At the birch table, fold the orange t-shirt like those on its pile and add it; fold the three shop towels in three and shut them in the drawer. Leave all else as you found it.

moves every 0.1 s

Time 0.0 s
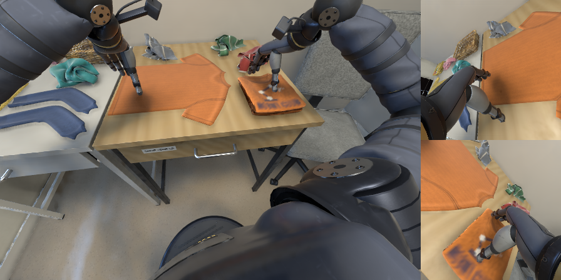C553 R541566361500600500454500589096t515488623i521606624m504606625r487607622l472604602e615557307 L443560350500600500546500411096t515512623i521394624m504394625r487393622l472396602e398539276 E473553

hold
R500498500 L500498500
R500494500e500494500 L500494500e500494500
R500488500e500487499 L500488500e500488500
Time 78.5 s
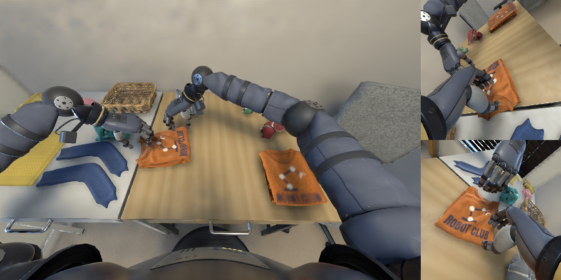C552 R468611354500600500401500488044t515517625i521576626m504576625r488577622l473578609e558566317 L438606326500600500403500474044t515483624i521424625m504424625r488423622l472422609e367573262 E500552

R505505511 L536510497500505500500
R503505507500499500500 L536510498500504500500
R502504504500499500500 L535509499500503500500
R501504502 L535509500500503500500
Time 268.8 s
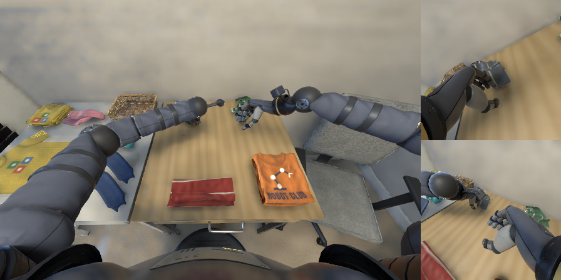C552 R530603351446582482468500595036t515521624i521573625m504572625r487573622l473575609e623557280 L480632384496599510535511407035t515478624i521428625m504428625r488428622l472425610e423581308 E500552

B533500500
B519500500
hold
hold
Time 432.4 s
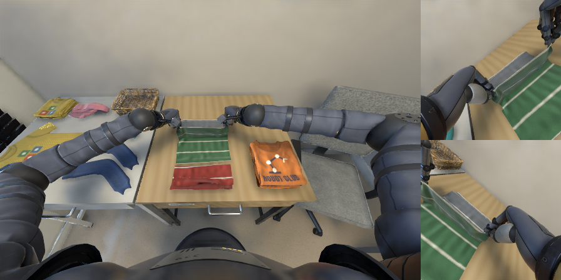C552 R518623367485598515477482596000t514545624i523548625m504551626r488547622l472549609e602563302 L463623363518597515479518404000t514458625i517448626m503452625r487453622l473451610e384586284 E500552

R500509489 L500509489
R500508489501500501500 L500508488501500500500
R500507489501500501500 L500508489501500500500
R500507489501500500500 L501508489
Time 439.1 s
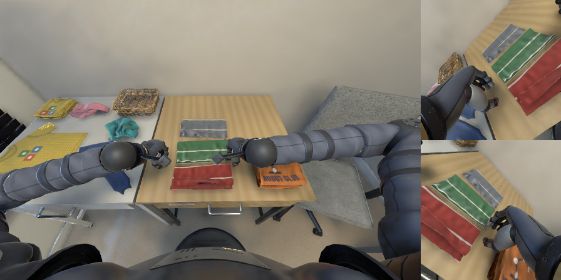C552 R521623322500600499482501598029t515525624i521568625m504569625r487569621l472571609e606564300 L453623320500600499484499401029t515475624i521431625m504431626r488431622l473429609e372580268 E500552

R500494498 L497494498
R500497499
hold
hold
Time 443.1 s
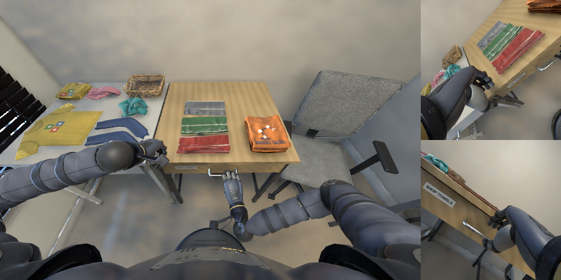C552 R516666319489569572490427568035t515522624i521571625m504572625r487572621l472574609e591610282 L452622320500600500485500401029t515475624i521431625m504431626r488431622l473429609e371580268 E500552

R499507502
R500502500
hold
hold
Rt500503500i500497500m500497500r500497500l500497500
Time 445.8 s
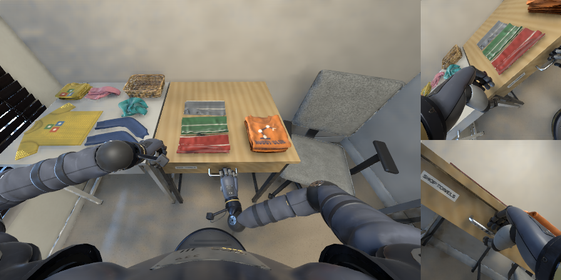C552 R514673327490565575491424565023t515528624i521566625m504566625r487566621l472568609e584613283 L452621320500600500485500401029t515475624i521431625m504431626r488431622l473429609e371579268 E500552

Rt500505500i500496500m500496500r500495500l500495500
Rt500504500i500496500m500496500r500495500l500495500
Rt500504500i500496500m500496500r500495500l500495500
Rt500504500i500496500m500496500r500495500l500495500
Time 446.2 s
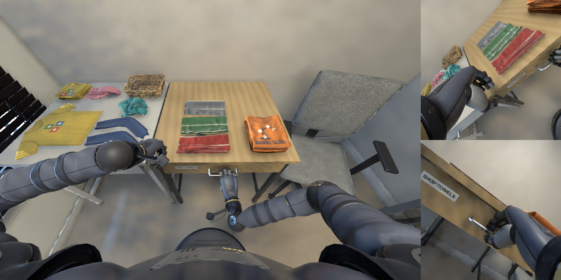C552 R514673327490565575491424565013t516533624i521561625m504562625r487560621l472562609e584613283 L452621320500600500485500401029t515475624i521431625m504431626r488431622l473429609e371579268 E500552

Rt499504500i500496500m500496500r500495500l500494500
Rt499505500i500496500m500496500r500495500l500494500
Rt499500500i500499500m500495500r500495500l500494500
Ri500501500m500495500r501500500
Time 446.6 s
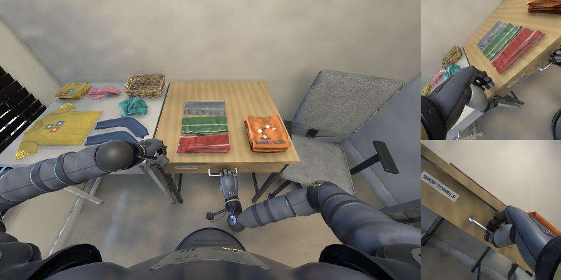C552 R514673328490565575491424565010t515534625i521559625m504557626r487556622l472554609e585613283 L452621320500600500485500401029t515475624i521431625m504431626r488431622l473429609e371579268 E500552

Rt501512496i500495498m500499499r501498499l500500499
Rt503527490i500487496m500496497r501496498l500501500
Rt505537482i499481492m500492495r500495498
Rt505537481i499480492m500490495r500494498
R500499500500500500500
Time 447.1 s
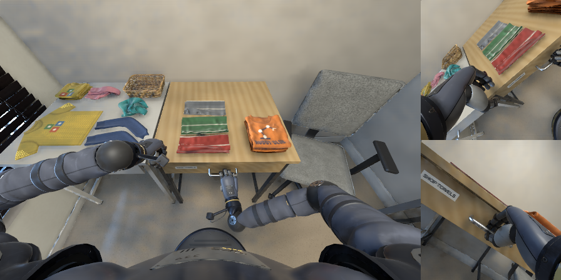C552 R514673327490566575491424565005t515538624i522558625m503557625r487556622l472555609e584613283 L452622320500600500485500401029t515475624i521431625m504431626r488431622l473429609e371579268 E500552

Ri498480491
Rr501494497
Rt503534482m501495498r501495498l501498499
hold
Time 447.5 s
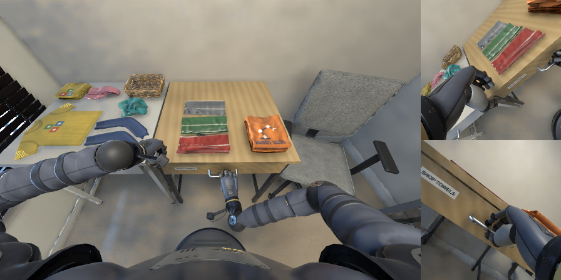C552 R514674327490566574491425566000t517540624i529553624m504551623r488551620l473554609e584613283 L452621320500600500485500401029t515475624i521431625m504431626r488431622l473429609e371579268 E500552

Ri491484492m501498499r500498500l502497499
hold
Ri491483491m500499499
Rr501497499
hold
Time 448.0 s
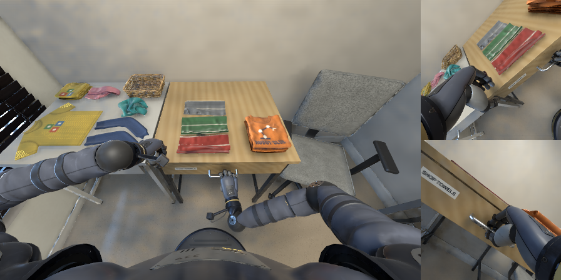C552 R514675327490566574491425566000t516541623i523553624m504552623r488551621l473554609e584613282 L452622320500600500485500401029t515475624i521431625m504431626r488431622l473429609e371579268 E500552

Rt504533482i496484492l503497499
hold
Ri496487494m500497498l500499499
R498493495
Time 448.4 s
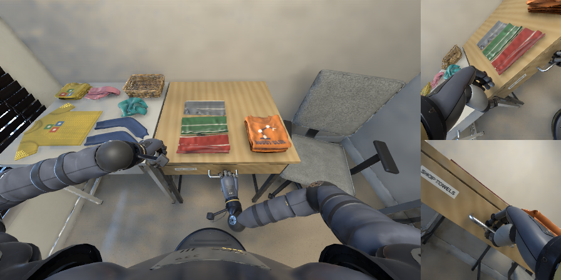C552 R514675327490566574491425566000t516541623i525552623m504550622r488549620l474554609e584613282 L452622320500600500485500401029t515475624i521431625m504431626r488431622l473429609e371579267 E500552

R498493492
R499493487
R499494483i497487494l500499500
R499494480502501501500
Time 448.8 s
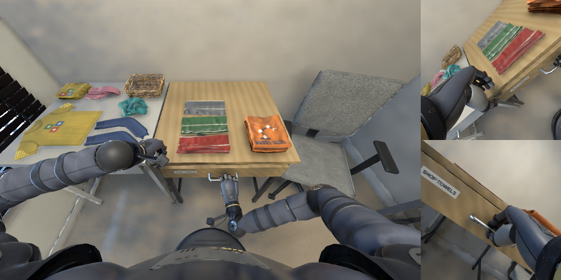C552 R514675322490566575491425565000t515542623i520552623m504550622r488550620l472555609e584614280 L452622320500600500485500401029t515475624i521431625m504431626r488431622l473429609e371579267 E500552

R499494480503501501500
R499495480501500500500
R499495481499500500500
R500495481
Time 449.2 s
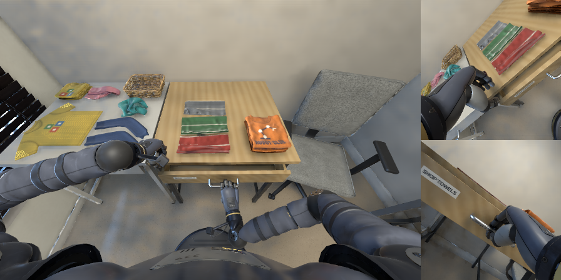C552 R514675314491566575491425565000t514542623i518552623m504550622r488550620l472556609e585617277 L452622320500600500485500401029t515475624i521431625m504431626r488431622l473429609e371579268 E500552

R500496480499501500500
R500497480498501500500
R500497481497500500500
R500497480497500500500t505531483i502485493m501497499
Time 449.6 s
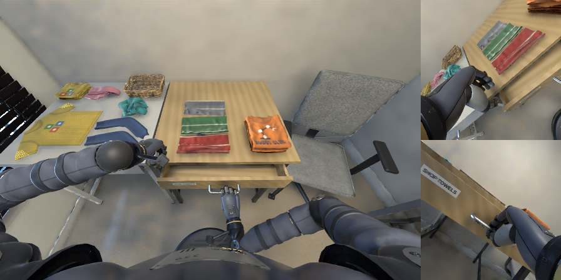C552 R514676307491568572491427568000t514543622i518553623m504550622r488550620l472556609e586618274 L452622320500600500485500401029t515475624i521431625m504431626r488431622l473429609e371579268 E500552

R500497480498500500500
R499498480498500500500t505531483l501497499
R498498480497500500500m500497499
R498497480i494487494
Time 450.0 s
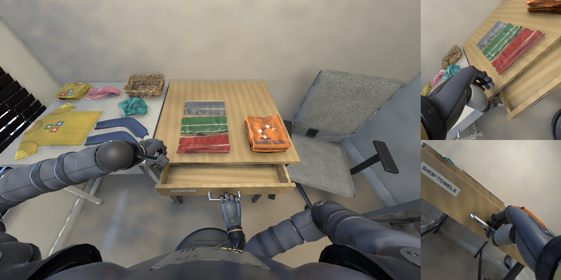C552 R514676299492571570491429570000t516544622i525552623m505550622r488549620l472556609e586620271 L452622320500600500485500401029t515475624i521431625m504431626r488431622l473429609e371579268 E500552

R498498480498500500500
R498498480498500500500i496485493
R499498480498500500500
R500498480498500500500l502497499
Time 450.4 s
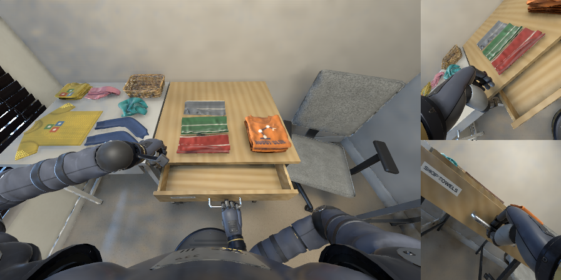C552 R514676291492573568490432572000t514545622i517553624m504550622r488549620l471556609e586621267 L452622320500600500485500401029t515475624i521431625m504431626r488431622l473429609e371579268 E500552

R500499480497500500500
R499499483
R499499487
R499499492499501500500
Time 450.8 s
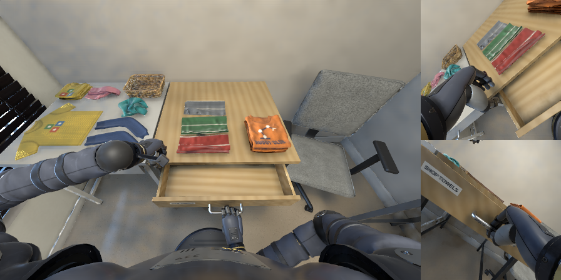C552 R514676286492574566490433574000t514545622i517553624m504550622r488549620l471557609e587623264 L452622320500600500485500401029t515475624i521431625m504431626r488431622l473429609e371579268 E500552

R499499495
hold
hold
R500499497500500501500
R500499495501500501500
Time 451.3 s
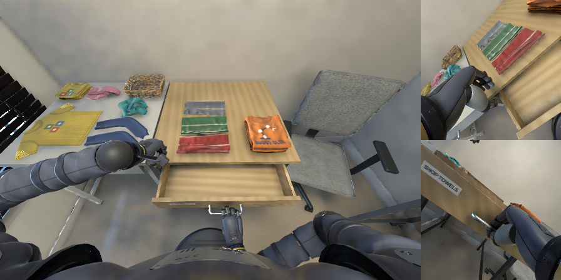C552 R514676285492575566490433574000t514545622i517553624m504550622r488549620l471557610e587623263 L452622320500600500485500401029t515475624i521431625m504431626r488431622l473429609e371579268 E500552

R499499493502500500500e500503492
R499499492502500500500e501503490
R500499492502500500500m500496498e500503491
R500500492502500500500e500502493
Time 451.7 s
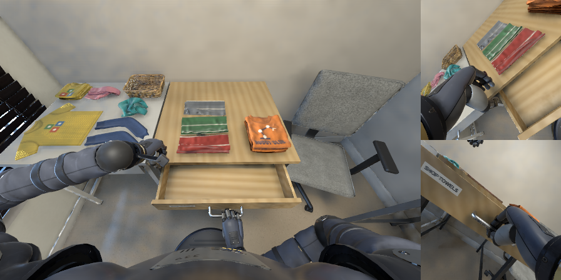C552 R514676283492573568490431572000t514545622i517554624m504550622r488549620l471557610e587624260 L452622320500600500485500401029t515475624i521431625m504431626r488431622l473429609e371579268 E500552

R500500492502499501500e500502493
R500500491502499501500e500502493
R500500491502500500500i502483492e499503492
R500500492502500500500e499503492
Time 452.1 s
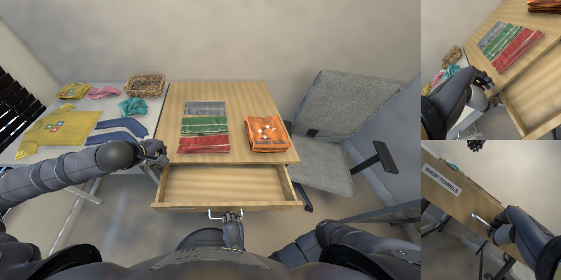C552 R514677280491570571489429569000t514546622i521554624m504550622r488549620l472557609e587625257 L452622320500600500485500401029t515475624i521431625m504431626r488431622l473429609e371579268 E500552

R499499492502500500500l501497499e500503493
R498499491502499500500t504528484i493484493e499502493
R498499492502499500500i492485493l501499500e499501493
R499498492502499500500i494483492l502499500e500501493
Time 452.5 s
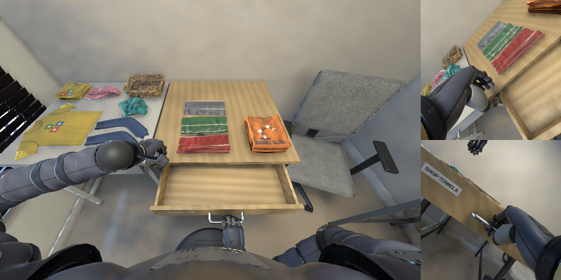C552 R514677278491568573489427567000t514548621i520554625m504549622r489548620l472555609e586626254 L452622320500600500485500401029t515475624i521431625m504431626r488431622l473429609e371579268 E500552

R500498492503499500500l503498499e501502493
R500498492e500502493
R499498492502499501500l501499499e500501494
R499498491502499500500l501500500e500501494
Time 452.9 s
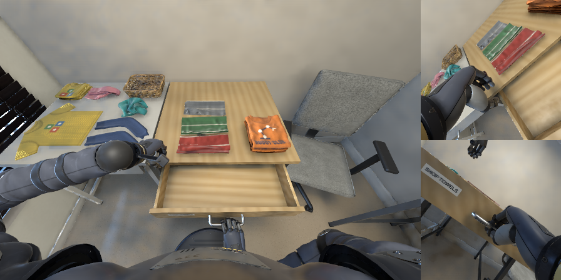C552 R514677275489565575489424564000t515549621i523553625m504549622r489548620l474555609e586626252 L452622320500600500485500401029t515475624i521431625m504431626r488431622l473429609e371579268 E500552

R499498491502499500500i496481490e500502493
R499498492502499500500l501500500e500502493
R499498492502499500500e499501493
R499498492503499500500t506526485e499501493
